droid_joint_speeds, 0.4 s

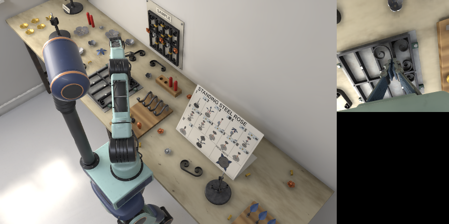R joints -53 62 8 55 -8 64 60, 397 548 58, 0 0 -100, 0 -100 0, 2. Torso joints 399. Base. Camera -273 -629 1468, 40 45 -80, 74 -67 0

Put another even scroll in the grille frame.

[0.00, 0.01, 0.00, 0.00, 0.00, -0.02, 0.00, 1.00, 0.000, 0.000, 0.000, 0.000]
